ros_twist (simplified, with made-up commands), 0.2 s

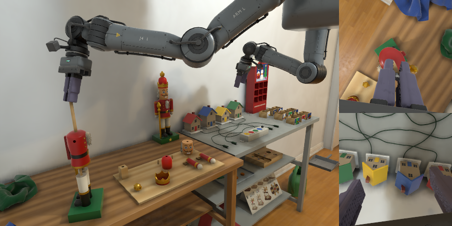R 398 -299 308, 27 -8 -96, -4 99 -9, 94. L 530 685 392, -3 34 -94, 100 9 0, 10. Base. Camera -140 1022 520, 62 -74 -27, -78 -63 -5

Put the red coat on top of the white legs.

right_twist: {linear: {x: 0.000, y: 0.000, z: 0.000}, angular: {x: 0.00, y: 0.00, z: 0.00}}
right_gripper: {position: 0.094}
left_twist: {linear: {x: 0.000, y: -0.004, z: -0.034}, angular: {x: 0.00, y: 0.00, z: 0.00}}
left_gripper: {position: 0.000}
cmd_vel: {linear: {x: 0.000, y: 0.000}, angular: {z: 0.00}}
